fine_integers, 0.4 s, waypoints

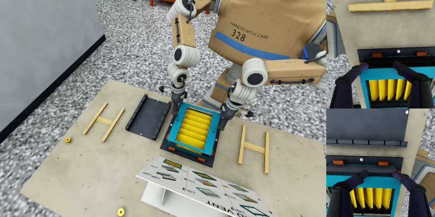R 489 -130 76, -2 8 -100, -97 -26 0, 55, tips 0 -36 146, 0 35 147. L 435 71 78, 2 -6 -100, 96 28 1, 55, tips 0 36 146, 0 -36 147. Base. Camera 894 86 740, -45 -35 -82, -60 80 -1
48928,-12962,7627,-24511,18779,975,5494,0,-3632,14615,0,3522,14670,43532,7066,7803,18599,24661,-479,5514,0,3609,14576,0,-3565,14679,0,0,0

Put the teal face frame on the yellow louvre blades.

48541,-11772,7344,-24586,18598,1050,5632,0,-3617,14605,0,3631,14604,43619,6136,7528,18627,24461,-812,5415,0,3584,14581,0,-3544,14687,-41,60,0
